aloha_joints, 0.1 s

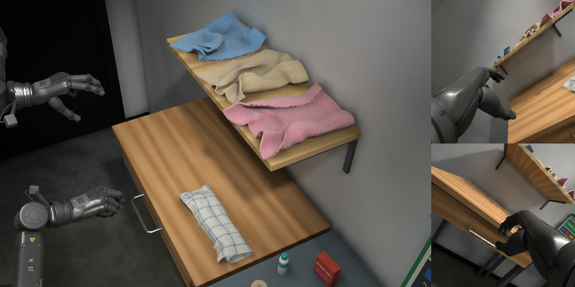R joints 26 26 -55 129 -30 -76 57, 464 -61 787, 57 4 -82, 82 6 57, 20, tips 15 29 124, 24 64 125, 6 65 125, -10 40 66, -21 39 60. L joints 107 46 -93 144 16 -93 94, 481 109 1015, 69 -6 -72, -72 6 -69, 85, tips 15 3 125, 24 -96 126, 7 -97 125, -10 -40 66, -21 -39 60. Torso joints 190. Base. Camera 348 -911 1771, 32 66 -68, 89 -45 -1
[1.875, 0.798, -1.617, 2.511, 0.279, -1.615, 1.634, 0.88, 0.015, 0.003, 0.125, 0.024, -0.096, 0.126, 0.007, -0.097, 0.125, -0.010, -0.040, 0.066, -0.021, -0.039, 0.060, 0.457, 0.445, -0.962, 2.258, -0.527, -1.321, 1.002, 0.21, 0.015, 0.029, 0.124, 0.024, 0.064, 0.125, 0.006, 0.065, 0.125, -0.010, 0.040, 0.066, -0.021, 0.039, 0.060, 0.190, 0.000, 0.000, 0.000]

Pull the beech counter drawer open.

[1.875, 0.798, -1.617, 2.511, 0.279, -1.615, 1.634, 0.89, 0.015, 0.003, 0.125, 0.024, -0.096, 0.126, 0.007, -0.096, 0.125, -0.010, -0.040, 0.065, -0.021, -0.039, 0.059, 0.461, 0.439, -0.958, 2.247, -0.522, -1.320, 1.003, 0.26, 0.015, 0.025, 0.124, 0.024, 0.068, 0.125, 0.006, 0.068, 0.125, -0.010, 0.039, 0.065, -0.021, 0.039, 0.059, 0.190, 0.000, 0.000, 0.000]
